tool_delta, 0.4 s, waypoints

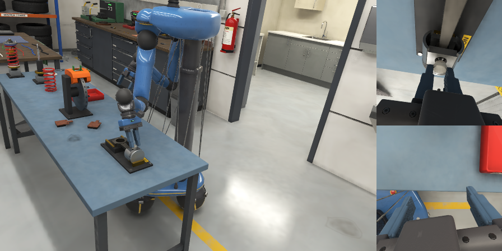R -385 619 1874, -40 90 -18, -77 -22 60, 94. L -185 648 1144, 28 90 -32, 76 -1 65, 22. Base. Camera 753, 4 42 91, 100 -10 0

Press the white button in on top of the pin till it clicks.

R500500500 L505500510500501500478 B500500500
